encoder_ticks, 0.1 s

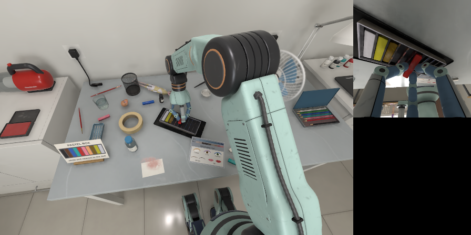R joints -11 37 82 1 75 133, 439 103 40, -43 -3 -90, -47 -84 25, 14, tips 0 -17 146, 11 9 145, -11 9 144. Torso joints 147. Base. Head -10 56. Camera 53 198 635, 55 -10 -83, -17 -98 0
1922,2473,2979,2057,2897,3560,14,0,-17,146,11,9,145,-11,9,144,147,0,0,2048,1934,2684

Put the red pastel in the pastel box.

1951,2424,3064,2117,2788,3509,1,0,-10,143,9,4,143,-10,5,143,147,0,0,2048,1933,2684
